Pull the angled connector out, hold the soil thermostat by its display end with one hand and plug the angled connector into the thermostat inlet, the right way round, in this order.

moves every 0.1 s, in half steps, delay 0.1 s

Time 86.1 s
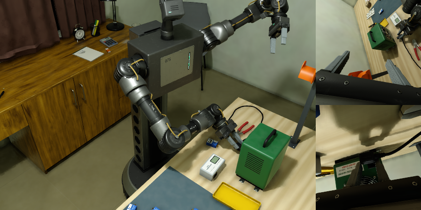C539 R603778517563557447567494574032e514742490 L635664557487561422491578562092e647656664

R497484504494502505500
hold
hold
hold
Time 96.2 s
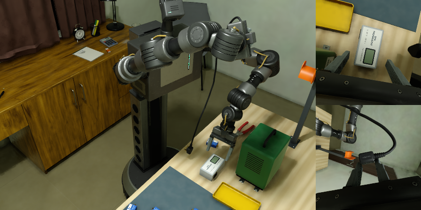C539 R576612483552528580478413545032e498629484 L570773496474591467422500562092e629683557

hold
hold
hold
hold
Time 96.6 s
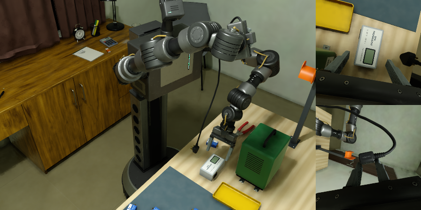C539 R576612483552528580478413545032e498629484 L570773496474591467422500562092e629683557

hold
hold
hold
hold
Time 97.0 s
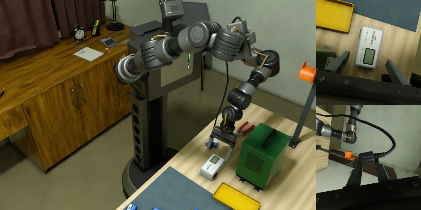C539 R576612483552528580478413545032e498629484 L570773496474591467422500562092e629683557

hold
hold
hold
hold
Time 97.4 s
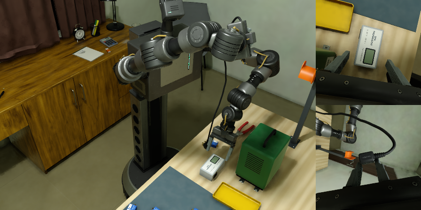C539 R576612483552528580478413545032e498629484 L570773496474591467422500562092e629683557

hold
hold
hold
hold
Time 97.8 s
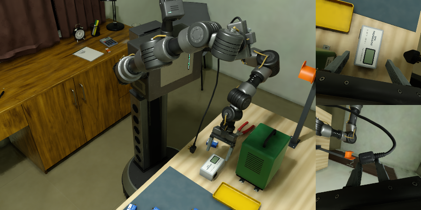C539 R576612483552528580478413545032e498629484 L570773496474591467422500562092e629683557

hold
hold
hold
hold
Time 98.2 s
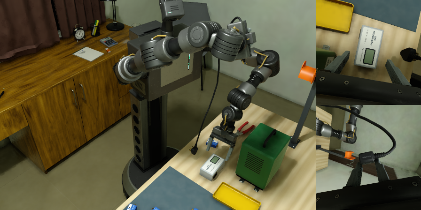C539 R576612483552528580478413545032e498629484 L570773496474591467422500562092e629683557

hold
hold
hold
hold
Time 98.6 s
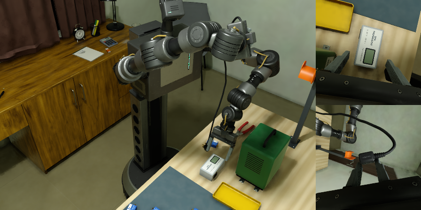C539 R576612483552528580478413545032e498629484 L570773496474591467422500562092e629683557

hold
hold
hold
hold
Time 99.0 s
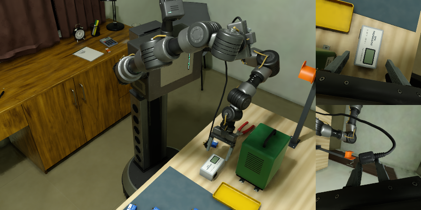C539 R576612483552528580478413545032e498629484 L570773496474591467422500562092e629683557

hold
hold
hold
hold
